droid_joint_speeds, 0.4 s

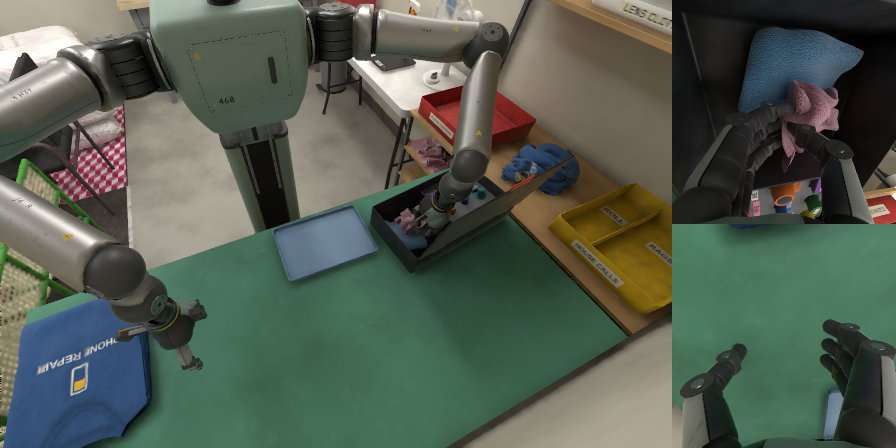R joints 101 43 -118 97 -69 6 -37, 539 -273 129, -1 0 -100, -100 0 1, 88, tips 0 -54 145, 23 51 147, 0 52 147, -23 52 147. L joints 96 61 -125 101 -69 6 137, 409 395 57, -21 -3 -98, -96 -16 22, 3, tips 0 12 145, 23 1 145, 0 -9 147, -23 -1 146. Torso joints 767. Base. Camera 828 -50 820, -55 21 -81, 36 93 0

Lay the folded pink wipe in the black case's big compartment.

[0.00, 0.00, 0.00, 0.00, 0.00, 0.00, 0.00, 0.30, 0.000, 0.000, 0.000, 0.000, 0.000, 0.000, 0.000, 0.000, 0.000, 0.000, 0.000, 0.000, 0.00, 0.06, 0.01, 0.07, 0.06, -0.10, 0.00, 1.00, 0.000, 0.000, 0.000, 0.000, 0.000, 0.000, 0.000, 0.000, 0.000, 0.000, 0.000, 0.000, 0.000, 0.000, 0.000, 0.000]
